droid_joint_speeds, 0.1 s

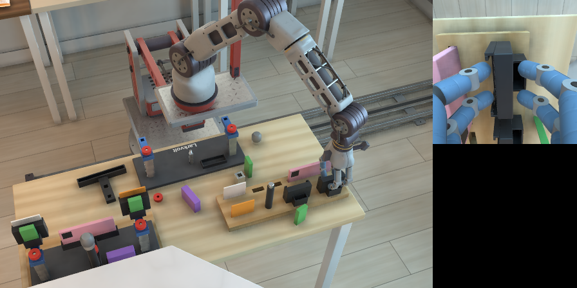R joints -25 38 87 -1 55 26, 887 258 76, 1 -1 -100, 100 -3 1, 28, tips 18 -22 146, 18 22 147, -18 22 147, -18 -21 147. Torso joints 272. Base. Camera 1684 -419 1311, -63 23 -74, 35 94 0

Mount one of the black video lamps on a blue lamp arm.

[0.00, 0.00, 0.00, 0.00, 0.00, 0.00, 0.85, 0.000, 0.010, 0.000, 0.000, -0.020, 0.000, 0.000, -0.010, 0.000, 0.000, 0.020, 0.000, 0.000, 0.000, 0.000, 0.00]
